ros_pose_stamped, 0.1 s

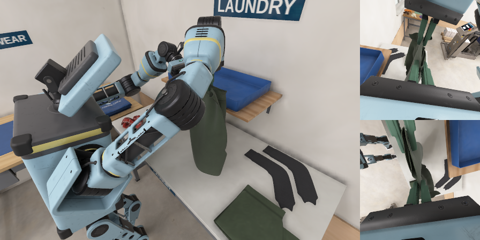R 500 -221 549, 5 1 -100, 100 1 5, 7. L 497 -130 542, -1 -89 -46, -100 1 0, 8. Base. Camera 37 -669 860, 46 66 -59, 79 -60 -6
right_pose: {position: {x: 0.4998, y: -0.2210, z: 0.5488}, orientation: {x: 0.704, y: 0.710, z: 0.020, w: 0.016}}
right_gripper: {position: 0.0069}
left_pose: {position: {x: 0.4971, y: -0.1300, z: 0.5418}, orientation: {x: 0.602, y: -0.608, z: 0.364, w: 0.368}}
left_gripper: {position: 0.0084}
base: {forward: 0.0000, left: 0.0000, turn_left: 0.000}

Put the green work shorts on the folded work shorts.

right_pose: {position: {x: 0.4995, y: -0.2211, z: 0.5494}, orientation: {x: 0.703, y: 0.711, z: 0.019, w: 0.016}}
right_gripper: {position: 0.0050}
left_pose: {position: {x: 0.4970, y: -0.1298, z: 0.5421}, orientation: {x: 0.602, y: -0.608, z: 0.364, w: 0.368}}
left_gripper: {position: 0.0052}
base: {forward: 0.0080, left: -0.0339, turn_left: 0.002}
